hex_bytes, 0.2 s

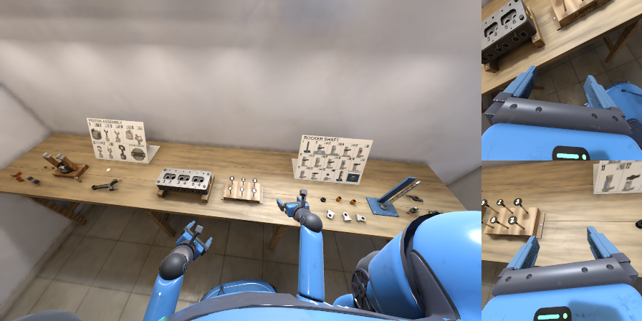R 243 738 390, -7 65 75, 100 0 10, 94. L -176 740 236, 12 73 68, 74 39 -54, 94. Base. Camera 905, 0 74 67, 100 0 0

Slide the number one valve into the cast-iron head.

8008008008008008000008008008008008008000009368C6758
